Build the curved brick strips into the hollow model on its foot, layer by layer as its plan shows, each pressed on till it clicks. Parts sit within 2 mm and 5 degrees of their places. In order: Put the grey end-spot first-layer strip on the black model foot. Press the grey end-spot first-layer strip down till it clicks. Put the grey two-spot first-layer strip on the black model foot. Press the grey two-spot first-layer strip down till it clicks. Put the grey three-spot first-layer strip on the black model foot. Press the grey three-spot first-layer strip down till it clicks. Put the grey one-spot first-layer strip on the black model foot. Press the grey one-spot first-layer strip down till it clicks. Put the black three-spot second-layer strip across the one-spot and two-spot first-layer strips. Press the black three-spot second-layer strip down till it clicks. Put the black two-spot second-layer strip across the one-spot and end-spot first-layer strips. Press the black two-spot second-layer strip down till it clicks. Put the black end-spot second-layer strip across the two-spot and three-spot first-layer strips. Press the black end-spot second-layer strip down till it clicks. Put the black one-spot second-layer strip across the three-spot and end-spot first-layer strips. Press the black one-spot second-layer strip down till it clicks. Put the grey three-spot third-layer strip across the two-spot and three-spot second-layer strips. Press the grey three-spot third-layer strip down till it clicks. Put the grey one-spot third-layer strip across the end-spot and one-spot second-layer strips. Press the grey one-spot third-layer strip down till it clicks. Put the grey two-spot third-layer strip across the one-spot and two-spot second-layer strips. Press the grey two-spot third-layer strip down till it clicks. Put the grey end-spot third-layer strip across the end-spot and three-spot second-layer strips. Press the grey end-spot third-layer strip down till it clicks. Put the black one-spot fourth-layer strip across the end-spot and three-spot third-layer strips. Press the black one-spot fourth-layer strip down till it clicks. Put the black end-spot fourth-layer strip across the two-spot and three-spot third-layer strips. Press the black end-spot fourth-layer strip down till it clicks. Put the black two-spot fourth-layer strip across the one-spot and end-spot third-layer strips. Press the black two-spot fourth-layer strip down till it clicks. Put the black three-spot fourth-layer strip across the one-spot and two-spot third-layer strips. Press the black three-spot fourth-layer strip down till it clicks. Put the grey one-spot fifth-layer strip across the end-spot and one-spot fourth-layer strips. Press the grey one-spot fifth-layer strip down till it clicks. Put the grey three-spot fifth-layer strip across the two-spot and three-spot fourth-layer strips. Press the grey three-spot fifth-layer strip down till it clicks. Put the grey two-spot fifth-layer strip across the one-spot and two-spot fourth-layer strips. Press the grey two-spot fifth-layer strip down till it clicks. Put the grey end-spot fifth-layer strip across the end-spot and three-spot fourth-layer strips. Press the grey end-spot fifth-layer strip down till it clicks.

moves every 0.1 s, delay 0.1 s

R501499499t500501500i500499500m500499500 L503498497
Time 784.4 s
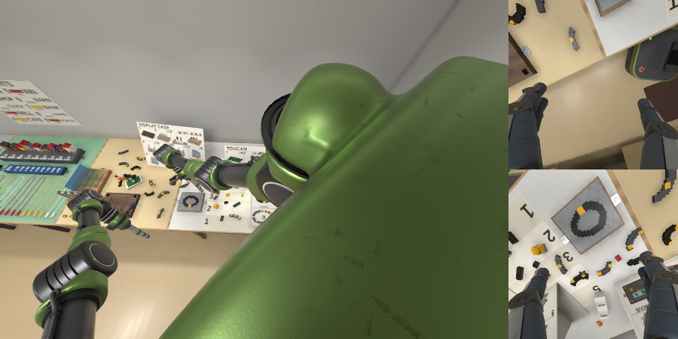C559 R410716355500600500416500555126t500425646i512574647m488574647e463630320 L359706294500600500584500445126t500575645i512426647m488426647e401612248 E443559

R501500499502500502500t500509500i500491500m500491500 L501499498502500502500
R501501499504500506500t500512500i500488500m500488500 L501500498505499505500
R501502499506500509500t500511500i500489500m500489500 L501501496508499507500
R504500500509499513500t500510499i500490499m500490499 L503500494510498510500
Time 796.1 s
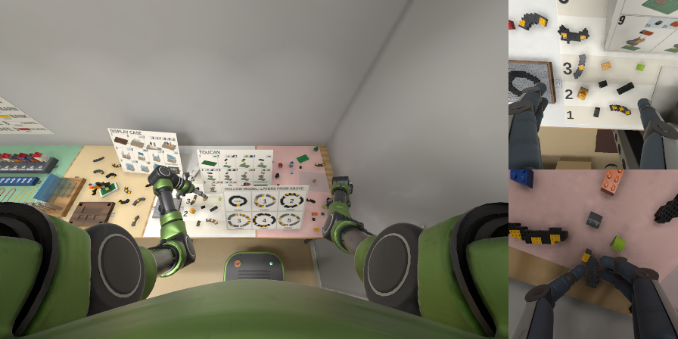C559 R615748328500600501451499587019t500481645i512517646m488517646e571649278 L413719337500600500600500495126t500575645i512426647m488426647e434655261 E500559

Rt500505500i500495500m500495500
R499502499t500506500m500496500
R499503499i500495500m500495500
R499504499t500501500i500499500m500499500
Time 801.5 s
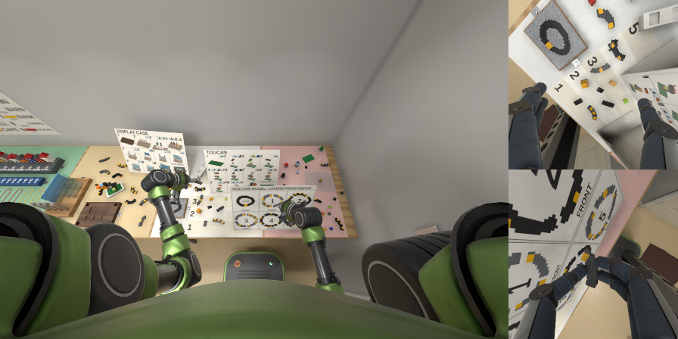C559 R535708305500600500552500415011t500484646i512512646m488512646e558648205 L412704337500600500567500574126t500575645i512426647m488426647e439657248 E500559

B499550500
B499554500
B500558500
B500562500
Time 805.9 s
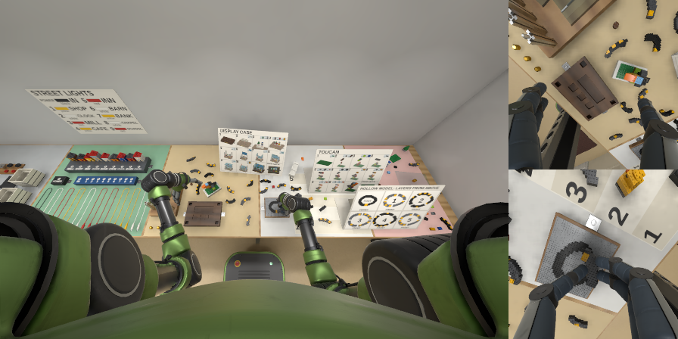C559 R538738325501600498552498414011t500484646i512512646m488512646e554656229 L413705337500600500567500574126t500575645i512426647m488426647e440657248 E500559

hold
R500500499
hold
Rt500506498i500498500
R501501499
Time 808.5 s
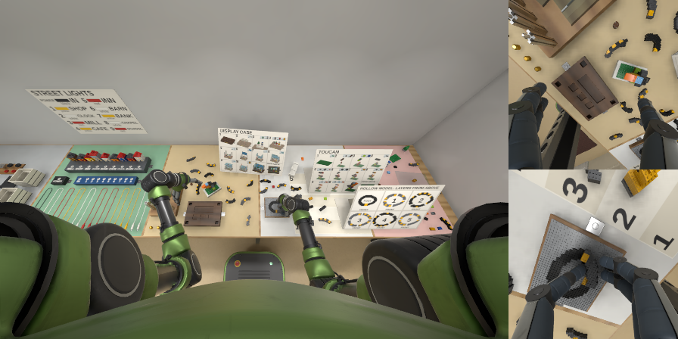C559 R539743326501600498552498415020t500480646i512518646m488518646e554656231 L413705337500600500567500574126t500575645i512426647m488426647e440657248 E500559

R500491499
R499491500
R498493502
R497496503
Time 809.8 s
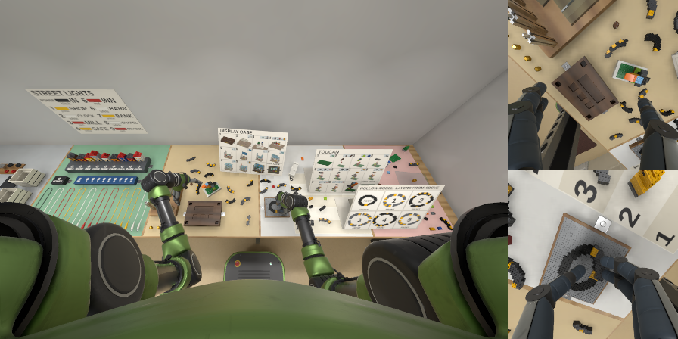C559 R536740329501600498552498415021t500480646i512519646m488519647e554656234 L413705337500600500567500574126t500575645i512426647m488426647e440657248 E500559

R498506502
R500509500
R500512499
R501515499
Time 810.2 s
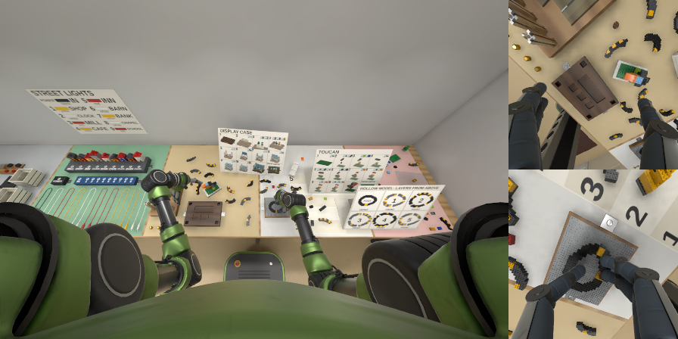C559 R535741331502600498552497415021t500480646i512519646m488519646e554657236 L413705337500600500567500574126t500575645i512426647m488426647e440657248 E500559

R501516499i500501501
R501516499m500499501
R500514499i500501502m500499502
R500509499
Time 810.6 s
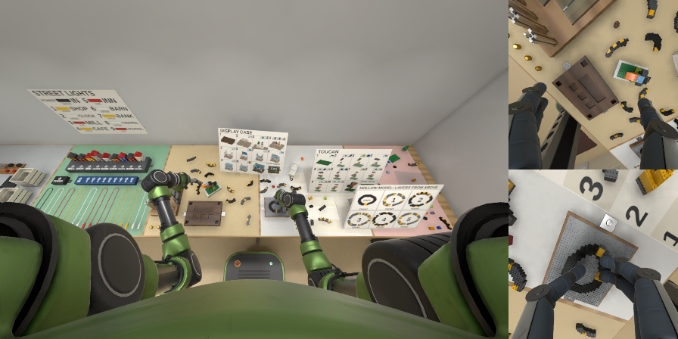C559 R536742332502600498552497415021t500480646i512518645m488519645e554657239 L413705338500600500567500574126t500575645i512426647m488426647e440657250 E500559

R500503499i500502503m500500503
R501498499
R502495497i500502503m500500503
R506495491
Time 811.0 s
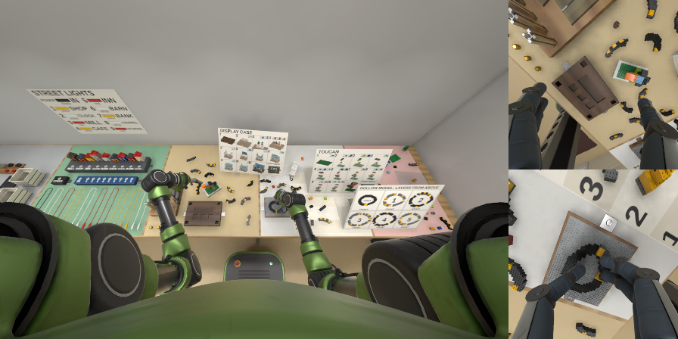C559 R535741331502600497552496415021t500480646i512518646m488519646e554657237 L413705338500600500567500574126t500575645i512426647m488426647e440657248 E500559

R510495486
R509497486i500500499m500500499
Ri500499499
Ri500499499
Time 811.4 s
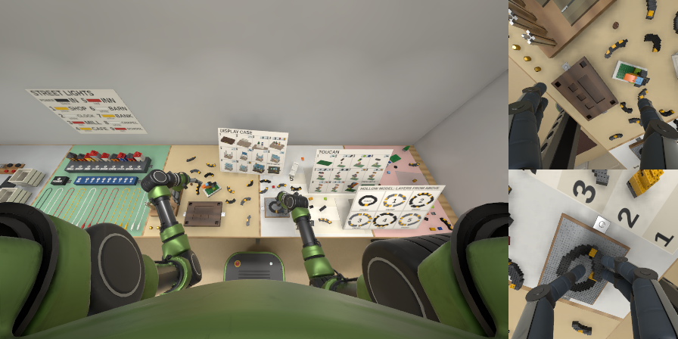C559 R538740327501600498552498415022t500480646i512520648m488519648e554656232 L413704337500600500567500574126t500575645i512426647m488426647e440657248 E500559

hold
hold
hold
R501491503500501500500t500496500i500503500m500503500
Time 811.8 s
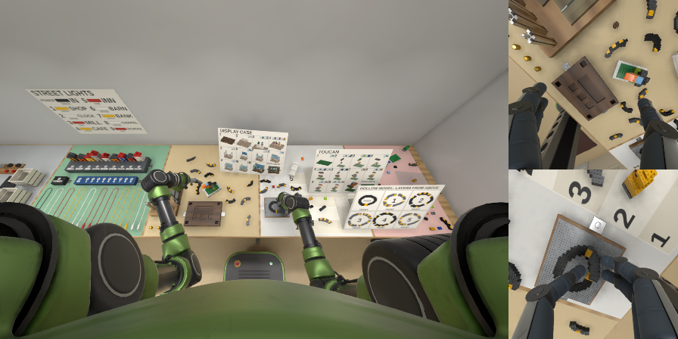C559 R538740327501600498552498415021t500480646i512519647m488519647e554656231 L413705337500600500567500574126t500575645i512426647m488426647e440657248 E500559

R501483510500502500500i500504500m500504500
R503479525500505500500t500496500
R505482541500508500500
R506489555500511500500
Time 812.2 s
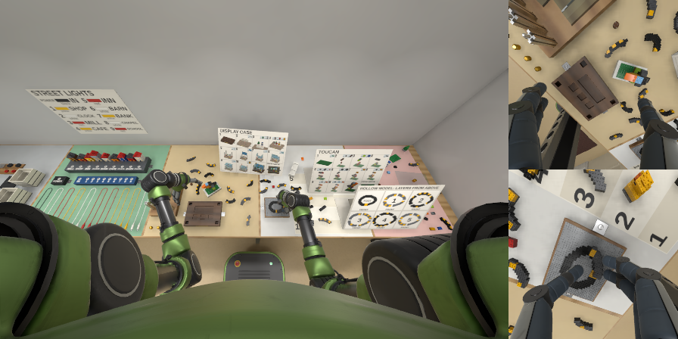C559 R538736330501600498551498414028t500477646i512522647m488522647e553656233 L413704337500600500567500574126t500575645i512426647m488426647e440657248 E500559

R507495564500513500500
R507498567500514500500
R507501566501514500500
R506505558501512500500
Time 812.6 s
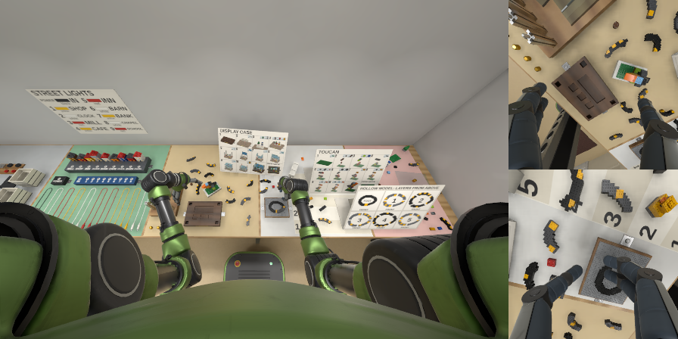C559 R540734349501600497538497408030t500476646i512523647m488523647e552657251 L413705337500600500567500574126t500575645i512426647m488426647e440657248 E500559

R505510548501510499500
R504515532500507499500
R502516518501506500500
R501512507
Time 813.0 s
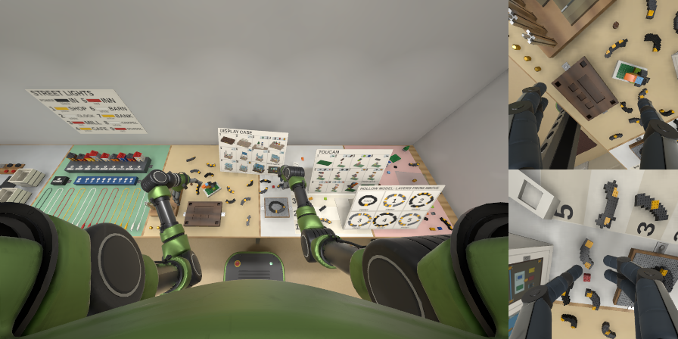C559 R542737366501600497527497404030t500476646i512523647m488523647e551654269 L413704337500600500567500574126t500575645i512426647m488426647e440657247 E500559

R501506502501502500500
hold
R500500499
hold
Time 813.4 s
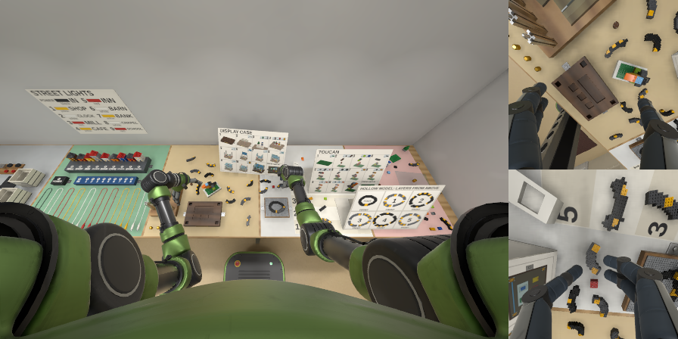C559 R542740368501600498523498403030t500476646i512523647m488523647e551653272 L413704337500600500567500574126t500575645i512426647m488426647e440657247 E500559

hold
R500507499
R500514499500499500500
R500519499
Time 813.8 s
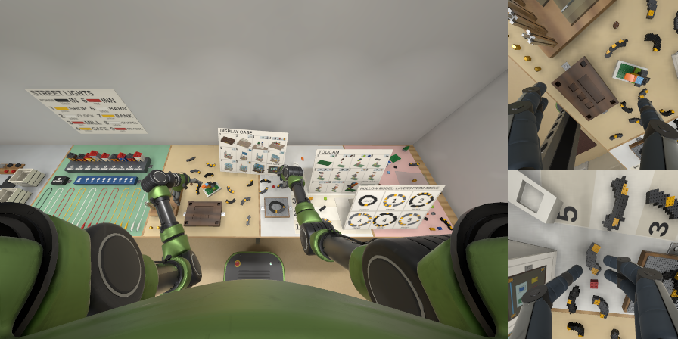C559 R542741368501600498524498403030t500476646i512523647m488523647e551653272 L413705337500600500567500574126t500575645i512426647m488426647e440657247 E500559

R501519500
R501516499
R501511499
R500507499
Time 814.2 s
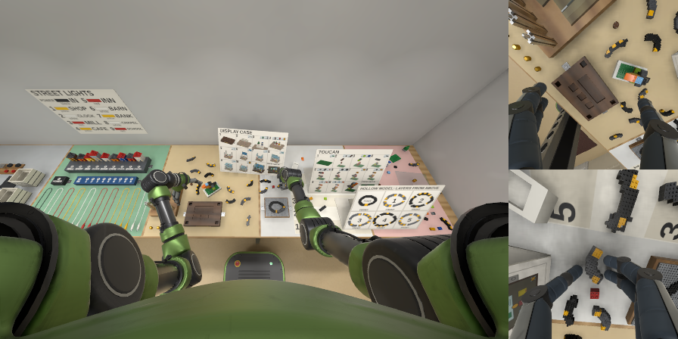C559 R542747369501600498524497403030t500476646i512523647m488523647e551651276 L413705337500600500567500574126t500575645i512426647m488426647e440657247 E500559

hold
hold
hold
Rt500504500i500494499m500495499
Rt500505500m500494499
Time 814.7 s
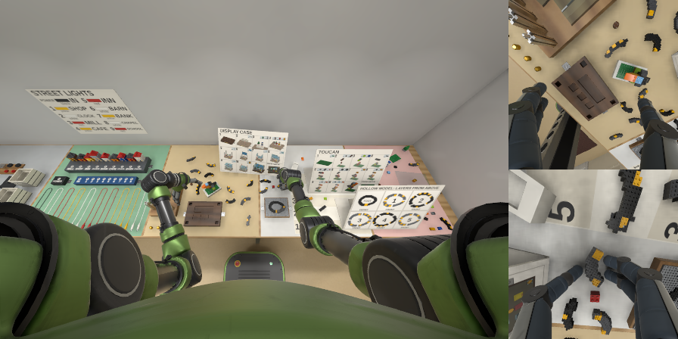C559 R542748369501600498524498403029t500476645i512523647m488523647e551651277 L413705337500600500567500574126t500575645i512426647m488426647e440657248 E500559

Ri500494500m500494500
Rt500505500i500495500m500495500
Rt500505500i500495500m500496500
Rt500501500i500494500m500499500
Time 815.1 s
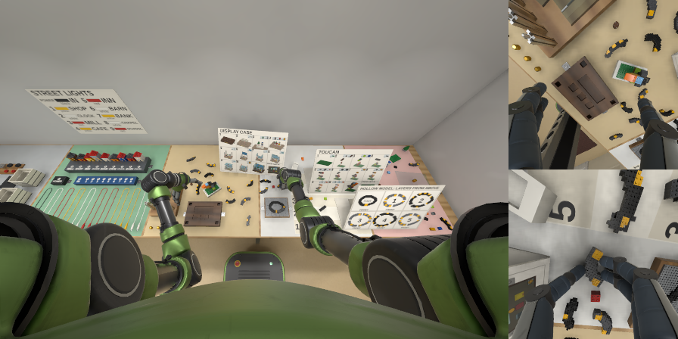C559 R542748369501600498524498403020t500480646i512517647m488517647e551651277 L413705337500600500567500574126t500575645i512426647m488426647e440657247 E500559

Rt500503499i500498499m500498499
R501501498500500500500t500505498i500498499m500496499
hold
R500502498t500506498i500497499m500495499
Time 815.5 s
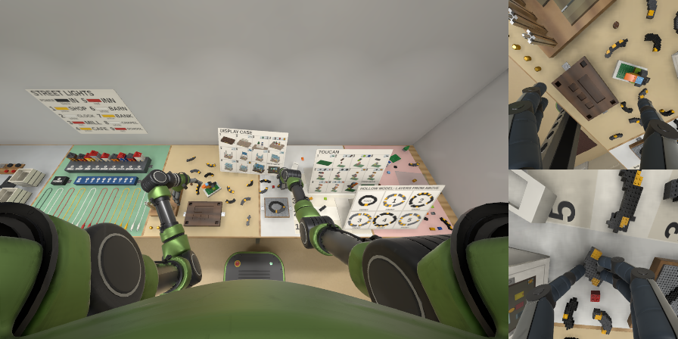C559 R542748369501600498524498403018t500480646i512515647m488517647e551651277 L413705337500600500567500574126t500575645i512426647m488426647e440657248 E500559

R500504498i500496499
hold
hold
hold
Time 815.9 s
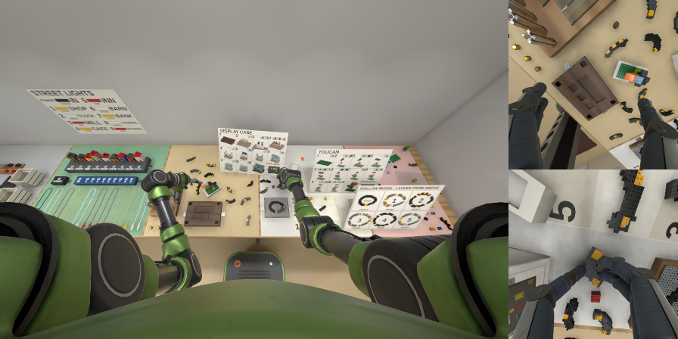C559 R542748369501600499524498403017t500481645i512515647m488516647e551651277 L413705337500600500567500574126t500575645i512426647m488426647e440657248 E500559

hold
R500493498
R500482496
R496466491500497500500
R491456482500494500500
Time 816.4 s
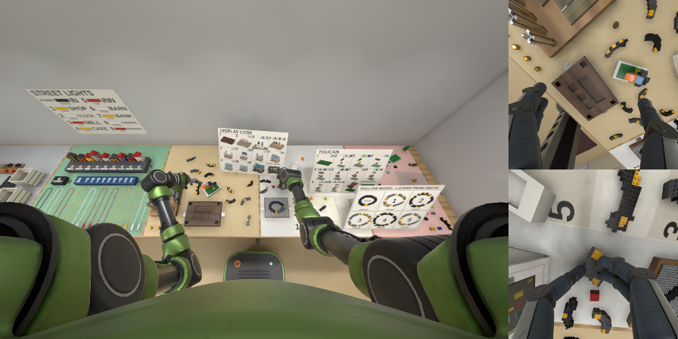C559 R542747368501600498524498403017t500481645i512515647m488516647e551651275 L413705337500600500567500574126t500575645i512426647m488426647e440657247 E500559

R482461466500489500500
R474472451500486500500
R468486441500483500500
R465495439500482501500
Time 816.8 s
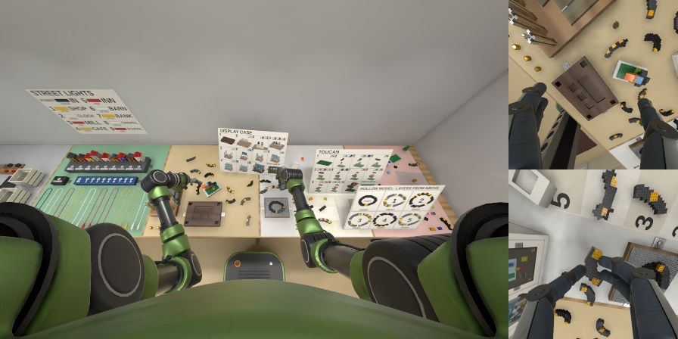C559 R537735360501600499534498406017t500481645i512515647m488516647e551655261 L413704337500600500567500574126t500575645i512426647m488426647e440657247 E500559

R469505445499483501500
R474511454499486501500
R483516468499490500500
R490518481500493500500
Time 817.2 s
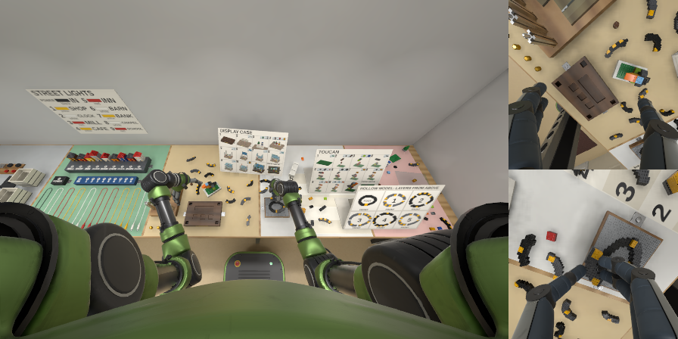C559 R527735342501600499551498414017t500481645i512515647m488516647e552657246 L413705337500600500567500574126t500575645i512426647m488426647e440657248 E500559

R496513491
R499508496500497501500
R500502498500499501500
hold
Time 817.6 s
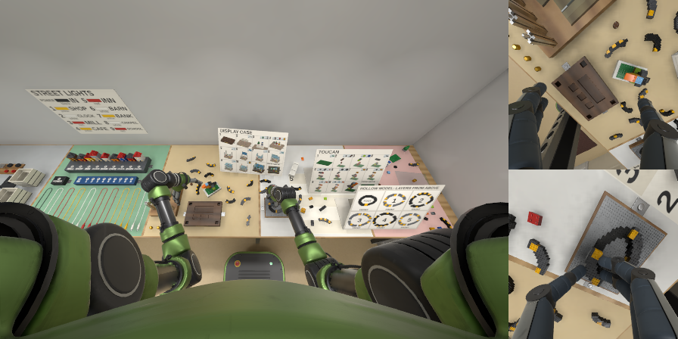C559 R524740337502600499556498417017t500481645i512515647m488516647e553657244 L413705337500600500567500574126t500575645i512426647m488426647e440657248 E500559

hold
R500502499
R501505499
R501507500
R501507499
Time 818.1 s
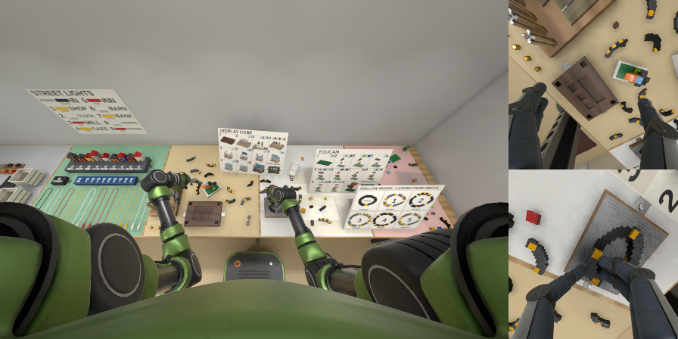C559 R524740337501600499556498417017t500481645i512515647m488516647e553657244 L413705337500600500567500574126t500575645i512426647m488426647e440657248 E500559

R500505500
R500504499
hold
hold
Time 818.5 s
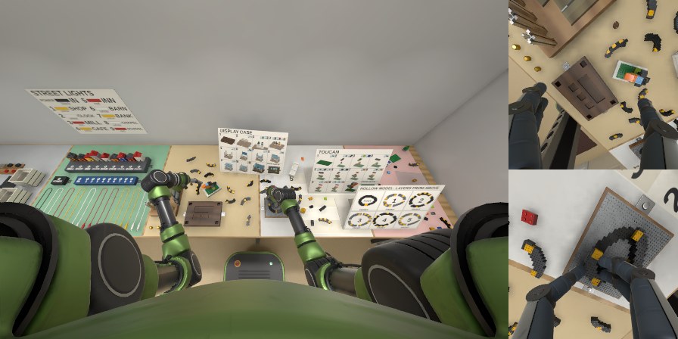C559 R524743337501600498556498417017t500481645i512515647m488516647e552657245 L413705337500600500567500574126t500575645i512426647m488426647e440657248 E500559

hold
Rt500503500i500497499m500496499
Rt500501500i500499500m500499500
Rt500499500i500501500m500501500
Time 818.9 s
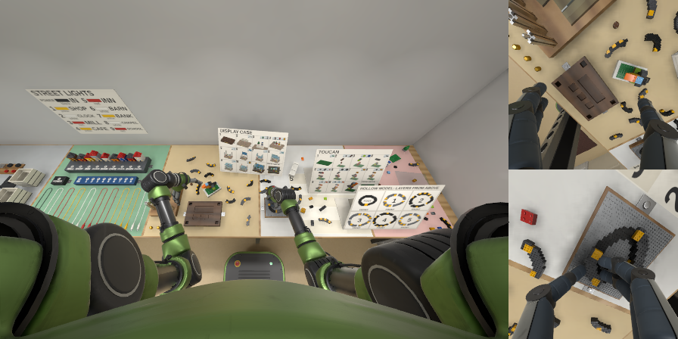C559 R524743337501600498556498417018t500481645i512515647m488516647e552657245 L413705337500600500567500574126t500575645i512426647m488426647e440657248 E500559

Rt500498499i500502500m500502500
Rt500497500i500504500m500504500
Rt500497500i500504500m500504500
Rt500498500i500505500m500504500
Rt500499500
hold
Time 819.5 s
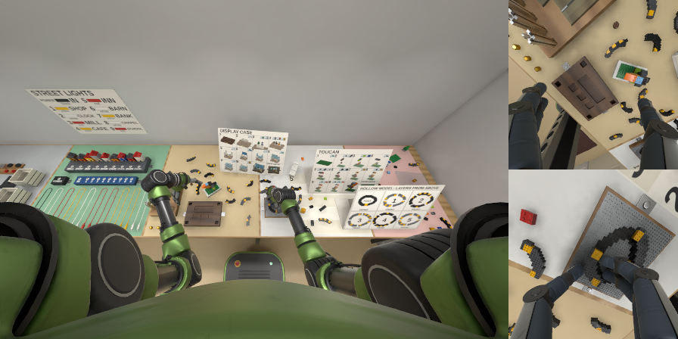C559 R524743337501600498556498417026t500477645i512520647m488521647e552657245 L413705337500600500567500574126t500575645i512426647m488426647e440657248 E500559

R500498499t500501500m500500499
R500495499
R500492499
R500490500
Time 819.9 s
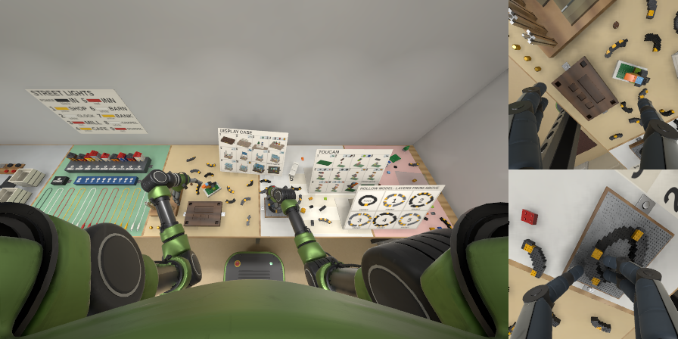C559 R524742337501600498556498417027t500478645i512522647m488522646e552657244 L413705337500600500567500574126t500575645i512426647m488426647e440657248 E500559

R499492501
R499494502
R499497502
hold
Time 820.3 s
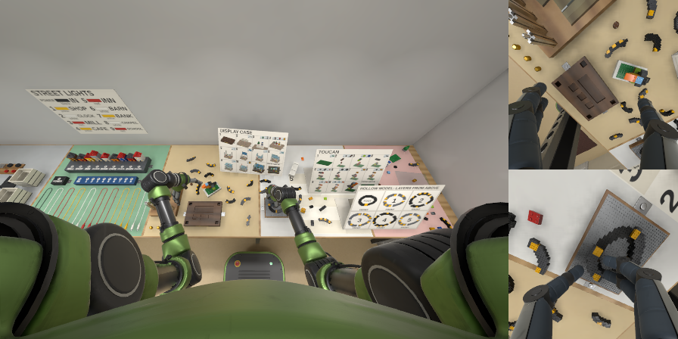C559 R524740338501600499556498417027t500478645i512522647m488522646e553657244 L413705337500600500567500574126t500575645i512426647m488426647e440657248 E500559

hold
R500500499
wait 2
R497499503
R495499507
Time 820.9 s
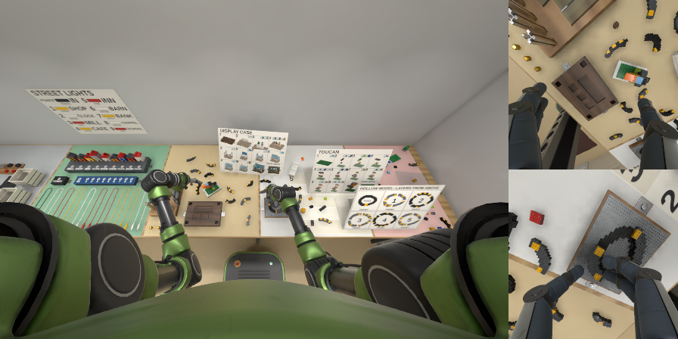C559 R524740338501600498556498417027t500478645i512522647m488522646e552657245 L413705337500600500567500574126t500575645i512426647m488426647e440657248 E500559

R494500509
R495501508
R497504504
R498506501
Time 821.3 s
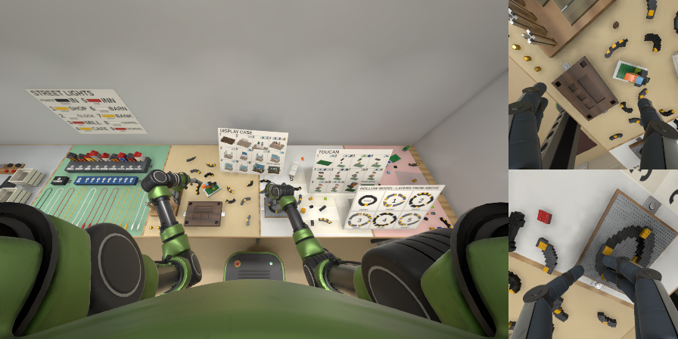C559 R522740341501600498556498417027t500478645i512522647m488522646e552657247 L413705337500600500567500574126t500575645i512426647m488426647e440657248 E500559

R500509500
R500512499
R500514499i500498500
R500516499m500500501
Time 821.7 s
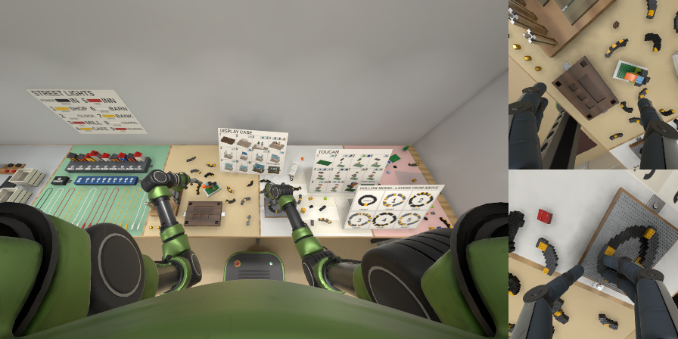C559 R522741342502600498556498417027t500478645i512523646m488522646e551657250 L413705338500600500567500574126t500575645i512426647m488426647e440657249 E500559

hold
hold
R501509498i500496502m500499502
R501503498
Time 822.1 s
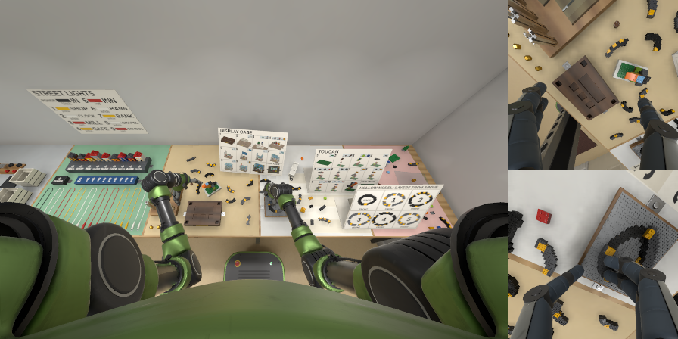C559 R522742343502600498556497417028t500478645i512524645m488522645e551657252 L413705338500600500567500574126t500575645i512426647m488426647e440657250 E500559

R501498498m500499503
R501495497i500496502
R504495492
R508495488i500498500
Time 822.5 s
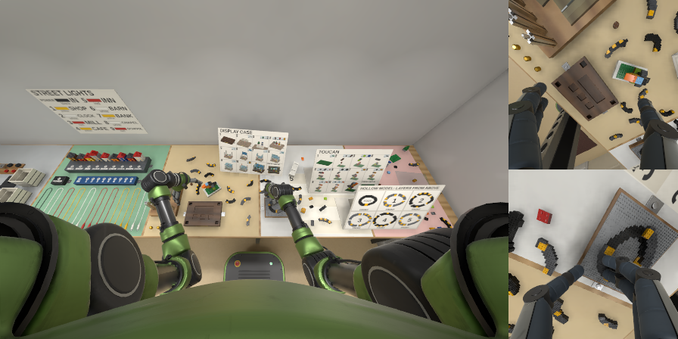C559 R522741341502600498556497417026t500478645i512521648m488521648e551657249 L413705337500600500567500574126t500575645i512426647m488426647e440657248 E500559

R508496488i500501499m500500499
Ri500502499
hold
hold
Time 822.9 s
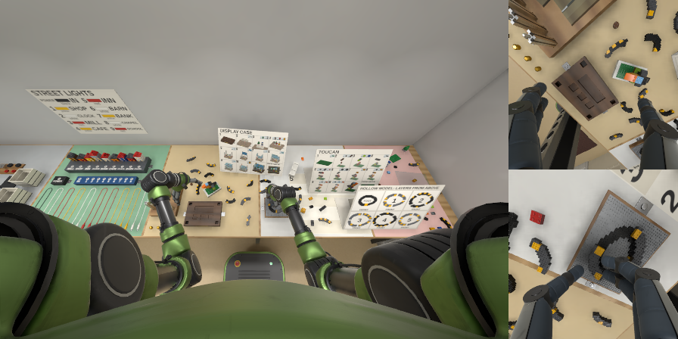C559 R524740338501600499556498417026t500478645i512521647m488521647e552657245 L413704337500600500567500574126t500575645i512426647m488426647e440657248 E500559

hold
hold
R504490499500502500500 L511502504t500496500i500504500m500504500
R511481498500504500500 L522506509500501500500t500488500i500512500m500512500
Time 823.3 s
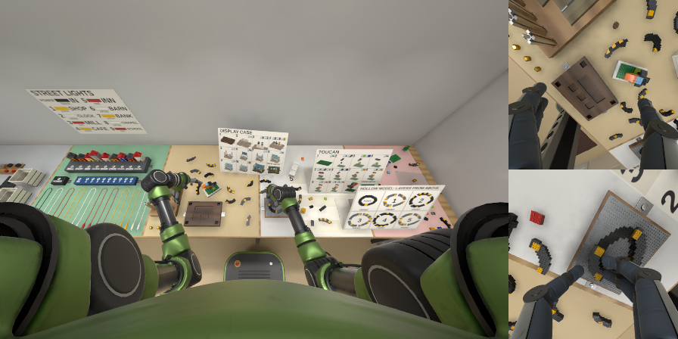C559 R524740338501600498556498417026t500478645i512521647m488521647e552657244 L413705337500600500567500574126t500575645i512426647m488426647e440657248 E500559

R527474498501508500500 L538511518500502500500t500488500i500512500m500512500
R542473498501512500500 L550515525500503501500t500489500i500511500m500511500
R557476498501516500500 L560517531500503501500t500489500i500511500m500511500
R566479498500518500500 L566519534500504501500t500489500i500511500m500511500
